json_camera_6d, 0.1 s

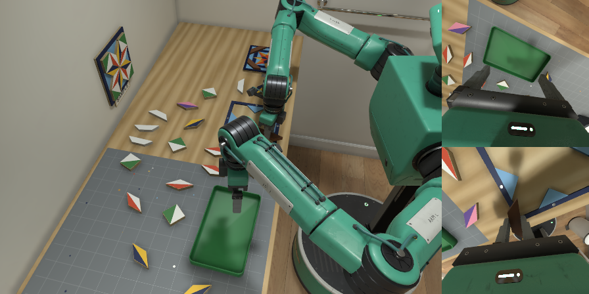R 172 -50 1239, 0 65 76, 50 -66 57, 24. L 41 112 915, 1 66 75, -1 75 -66, 110. Base. Camera 975, -1 -66 -76
{"right": {"position": [0.172, -0.050, 1.239], "rotation": [-0.866, -0.378, 0.329, 0.501, -0.656, 0.565], "gripper": 0.024}, "left": {"position": [0.041, 0.112, 0.915], "rotation": [1.000, 0.003, -0.015, -0.012, 0.755, -0.656], "gripper": 0.110}, "base": [0.000, 0.000, 0.000]}

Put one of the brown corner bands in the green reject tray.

{"right": {"position": [0.173, -0.051, 1.239], "rotation": [-0.865, -0.378, 0.329, 0.501, -0.658, 0.562], "gripper": 0.000}, "left": {"position": [0.042, 0.111, 0.914], "rotation": [1.000, 0.004, -0.015, -0.013, 0.755, -0.655], "gripper": 0.110}, "base": [0.040, 0.039, 0.070]}
